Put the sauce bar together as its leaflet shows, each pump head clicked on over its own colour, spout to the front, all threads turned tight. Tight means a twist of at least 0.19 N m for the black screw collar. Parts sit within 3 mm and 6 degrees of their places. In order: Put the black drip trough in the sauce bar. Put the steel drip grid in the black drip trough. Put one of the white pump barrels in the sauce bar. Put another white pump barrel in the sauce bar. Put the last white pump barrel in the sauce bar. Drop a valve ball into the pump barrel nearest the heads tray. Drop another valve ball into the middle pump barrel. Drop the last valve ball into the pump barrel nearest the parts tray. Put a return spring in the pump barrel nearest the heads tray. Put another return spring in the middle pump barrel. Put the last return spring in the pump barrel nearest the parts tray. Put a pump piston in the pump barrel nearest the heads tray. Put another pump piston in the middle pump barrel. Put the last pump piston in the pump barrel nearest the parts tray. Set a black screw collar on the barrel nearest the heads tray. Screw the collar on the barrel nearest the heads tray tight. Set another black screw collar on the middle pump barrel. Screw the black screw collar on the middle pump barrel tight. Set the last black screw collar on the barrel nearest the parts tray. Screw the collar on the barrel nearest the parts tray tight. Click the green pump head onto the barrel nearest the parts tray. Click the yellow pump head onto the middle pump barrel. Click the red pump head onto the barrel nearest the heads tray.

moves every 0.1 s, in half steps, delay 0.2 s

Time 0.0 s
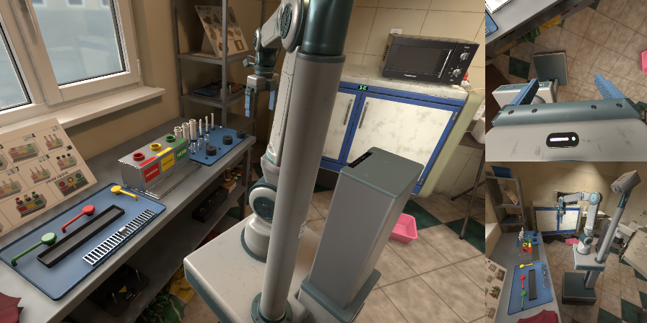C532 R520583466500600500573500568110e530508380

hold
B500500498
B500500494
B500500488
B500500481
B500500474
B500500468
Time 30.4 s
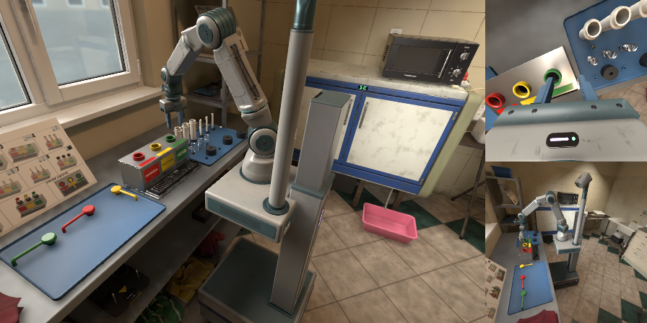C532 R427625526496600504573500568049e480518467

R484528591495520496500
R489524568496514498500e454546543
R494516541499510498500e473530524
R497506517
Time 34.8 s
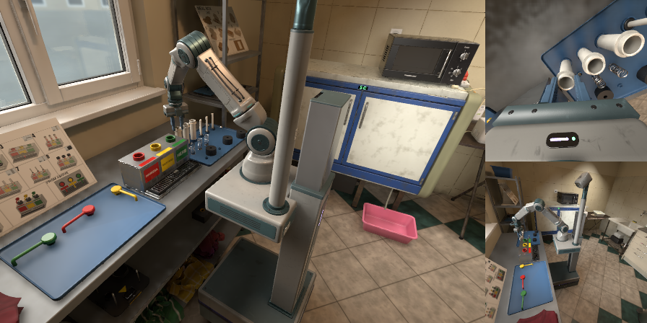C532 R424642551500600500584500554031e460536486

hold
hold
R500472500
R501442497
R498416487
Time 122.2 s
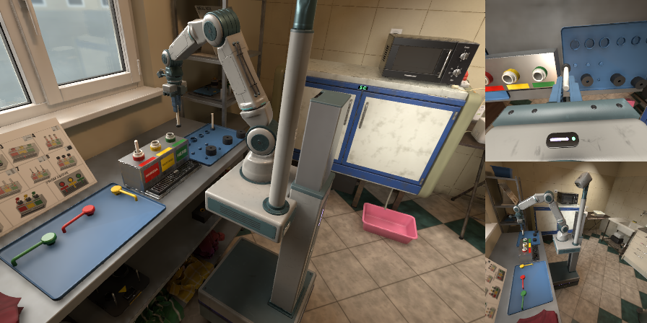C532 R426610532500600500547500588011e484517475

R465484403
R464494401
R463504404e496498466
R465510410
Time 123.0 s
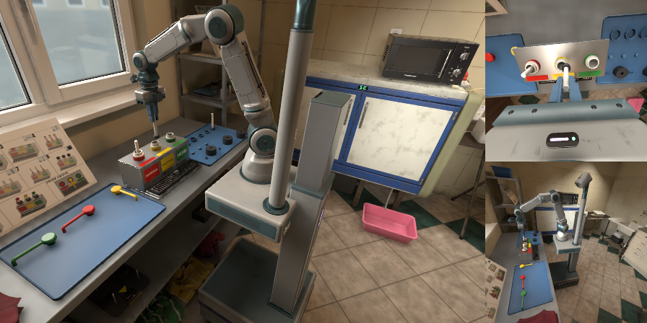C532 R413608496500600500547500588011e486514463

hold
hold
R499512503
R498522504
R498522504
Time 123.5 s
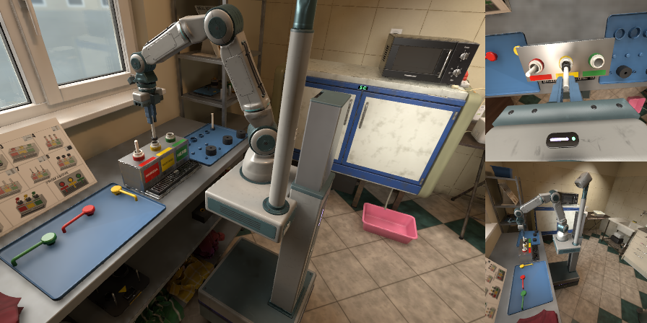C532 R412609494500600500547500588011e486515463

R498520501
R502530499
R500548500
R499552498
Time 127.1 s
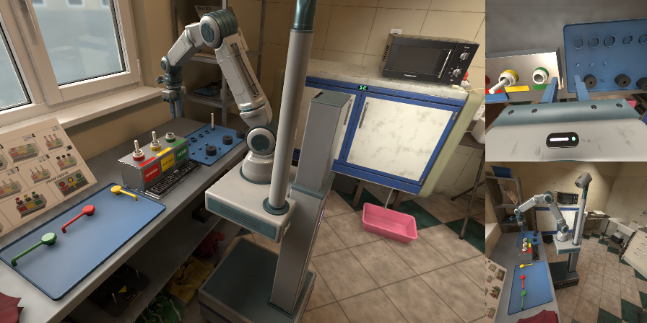C532 R430619540501600500547500588031e480520480

R540522598
R540522598
R539522599
R539522599
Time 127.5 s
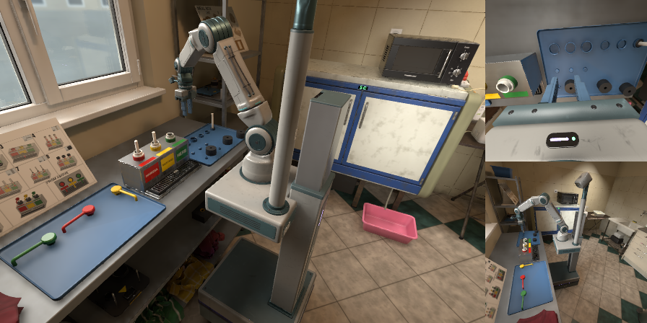C532 R438623558501600500547500588031e477524489

R539520599501500502500
R539520599
R540522598e497548567
R539522597
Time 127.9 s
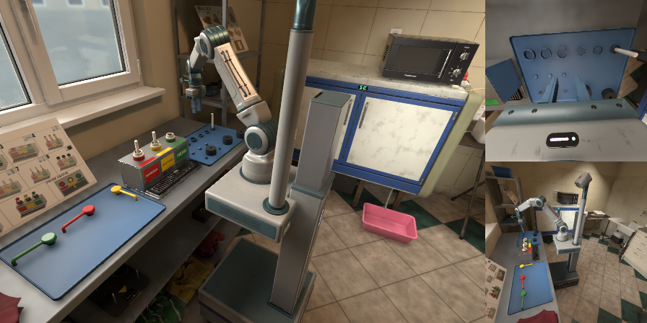C532 R447628583500600500547500588031e476534508

R539522599
R539522599
R539522597
R533518584
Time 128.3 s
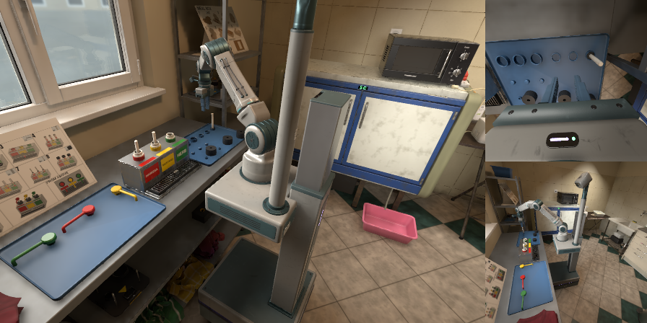C532 R456633604501600500547500588031e478547523

R527514564
R516508538
R506504515
hold
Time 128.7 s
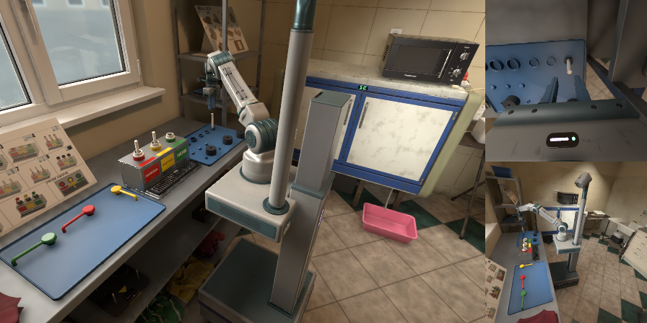C532 R462636618500600500547500588031e482559535

hold
hold
hold
R498520501
R498542501
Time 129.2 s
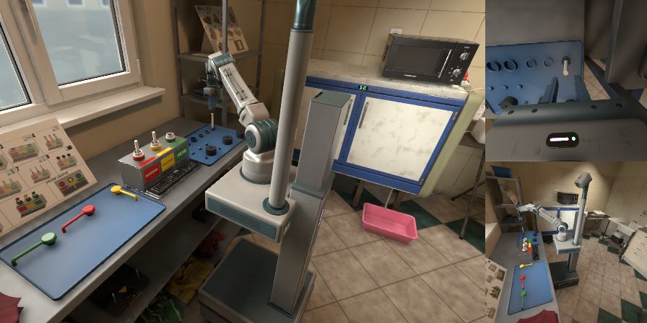C532 R462636618500600500547500588031e482559535

R498552501498500501500
R500548500
R500542500
R500536500
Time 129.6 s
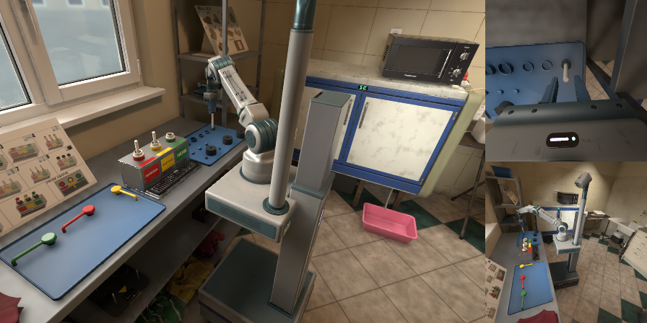C532 R461646619500600499547501588031e481563537

R500522500
hold
hold
R500498500500500500469
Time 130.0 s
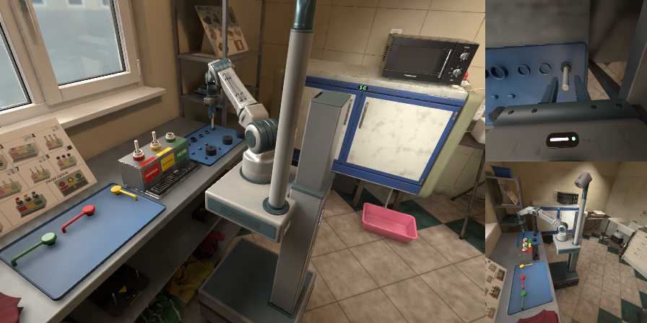C532 R461651619500600500547501588031e481565537

hold
R500500500
hold
hold
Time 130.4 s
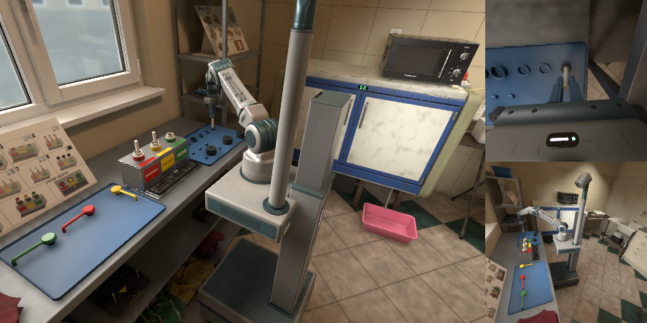C532 R461651619500600500547500588011e481565537

hold
R499478498
R497456492
R491450472
R481458448e480442453
R471460425
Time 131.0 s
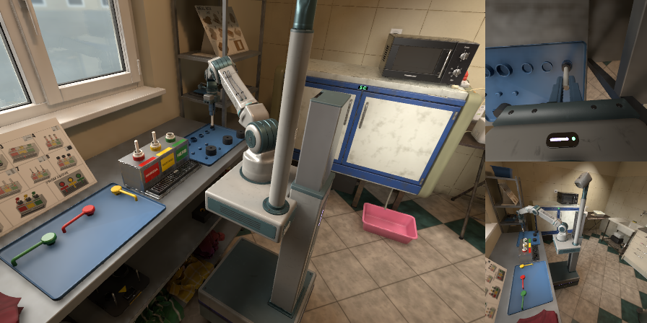C532 R461645618500600500547500588011e481563536

R466458412
R467458406
R467460406
R466460404
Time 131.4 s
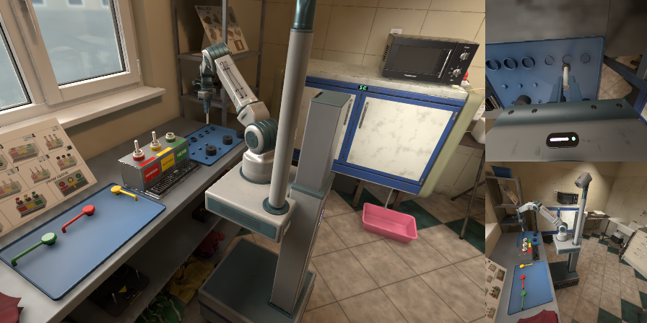C532 R454635598499600500547500588011e477544520

R465460406
R466460407
R467460409499500498500
R467458406
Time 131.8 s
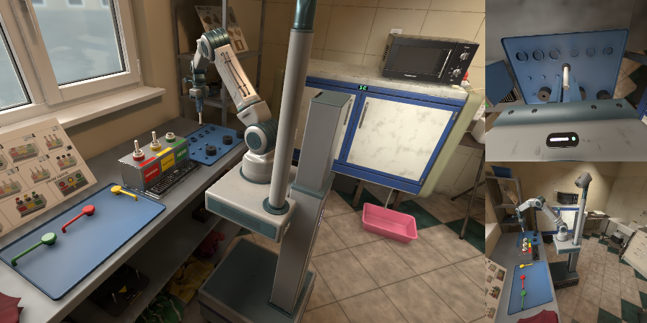C532 R446627578500600500547500588011e477531504

R467458406e510462430
R466460407
R465462406
R466460407
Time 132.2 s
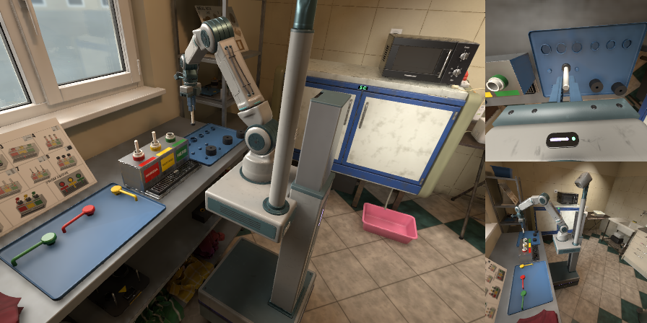C532 R440619560500600500547500588011e479525493

R467460406
R465462406
R466466404
R466480404
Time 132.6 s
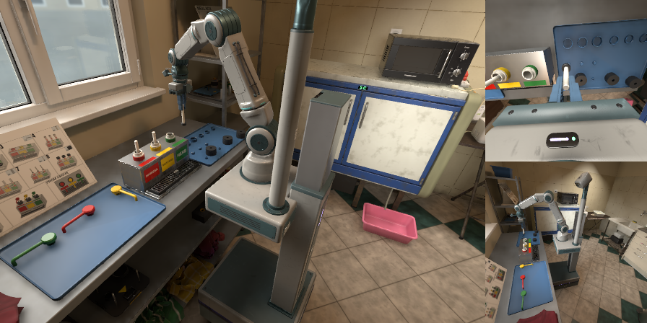C532 R433611540500600500547500588011e484518480

R466494407
R471504425
R482508449
R492506474
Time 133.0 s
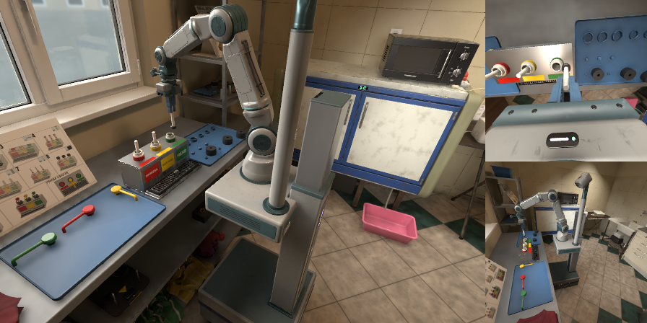C532 R425607520500600500547500588011e489514471

hold
hold
hold
hold
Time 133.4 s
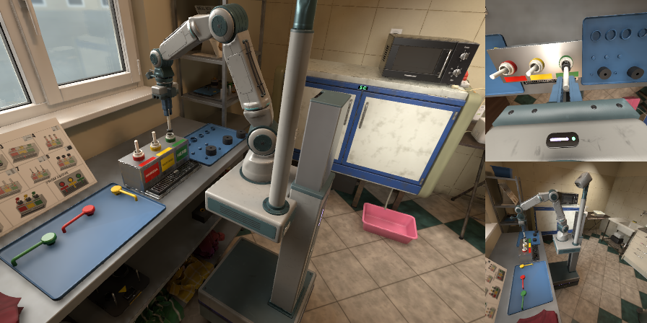C532 R423608515500600499547501588011e489514469

R498512501
R498522504
R498524504
R498522501
